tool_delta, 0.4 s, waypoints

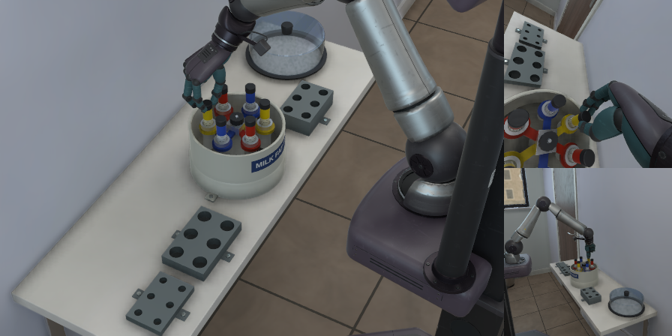R -102 1171 1376, -1 100 1, -85 0 -53, 15, tips 15 31 125, 25 60 126, 6 61 125, -10 43 56, -22 41 51. Base. Camera 1365, 0 71 71, 100 0 0

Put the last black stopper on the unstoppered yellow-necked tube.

R502501501500500500485t504519494i497488496m499492496r500500500l501499501 B500500500
